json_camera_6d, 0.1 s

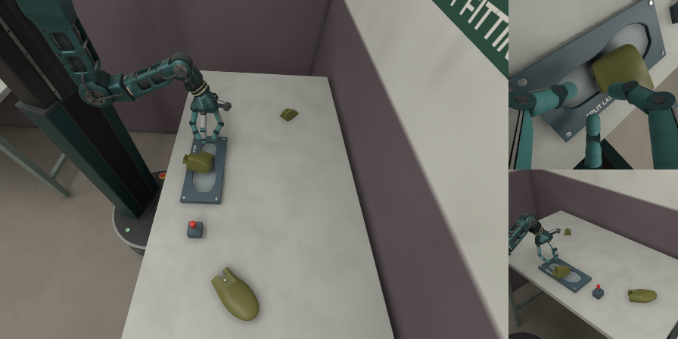R -173 -115 854, -5 91 42, -84 19 -51, 42, tips 0 -30 153, 25 14 153, -25 14 153. Base. Camera 724, 4 -57 -82
{"arm": {"position": [-0.173, -0.115, 0.854], "rotation": [0.542, 0.375, -0.752, -0.839, 0.186, -0.511], "gripper": 0.042, "thumb": [0.000, -0.030, 0.153], "index": [0.025, 0.014, 0.153], "middle": [-0.025, 0.014, 0.153]}, "base": [0.000, 0.000, 0.000]}

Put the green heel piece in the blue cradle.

{"arm": {"position": [-0.175, -0.117, 0.840], "rotation": [0.602, 0.366, -0.710, -0.797, 0.215, -0.564], "gripper": 0.075, "thumb": [0.000, -0.048, 0.153], "index": [0.042, 0.024, 0.153], "middle": [-0.042, 0.024, 0.153]}, "base": [0.000, 0.000, 0.000]}
